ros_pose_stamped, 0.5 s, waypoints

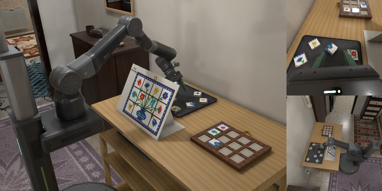R 732 -64 92, 9 -69 -72, -98 -19 6, 60. Base. Camera -316 -1230 854, 49 75 -45, 82 -57 -6
pose: {position: {x: 0.7318, y: -0.0635, z: 0.0917}, orientation: {x: 0.721, y: -0.582, z: 0.271, w: 0.260}}
gripper: {position: 0.0598}
base: {forward: 0.0000, left: 0.0000, turn_left: 0.000}

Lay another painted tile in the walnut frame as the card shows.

pose: {position: {x: 0.7531, y: 0.1066, z: 0.0573}, orientation: {x: 0.736, y: -0.558, z: 0.305, w: 0.231}}
